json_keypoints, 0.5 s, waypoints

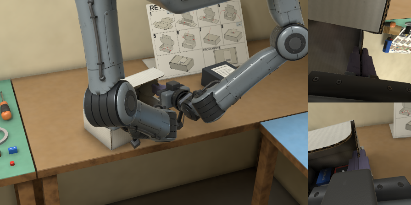R 260 -103 129, 98 -5 -19, -5 -100 -2, 4. L 262 106 127, 98 4 -20, -5 100 0, 7. Base. Camera -816 736 917, 67 -52 -53, -60 -80 2
{"right": {"points": [141.9, -97.4, 151.2, 260.3, -91.0, 129.1, 259.1, -115.1, 128.6]}, "left": {"points": [144.0, 100.6, 151.0, 260.9, 119.5, 127.1, 262.1, 92.4, 127.0]}, "base": [0.0, 0.0, 0.000]}

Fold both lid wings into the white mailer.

{"right": {"points": [132.3, -96.2, 126.5, 250.3, -90.5, 101.8, 248.7, -116.1, 101.8]}, "left": {"points": [133.8, 100.3, 126.0, 250.4, 119.2, 101.1, 251.7, 92.0, 101.1]}, "base": [0.2, 0.0, 0.000]}
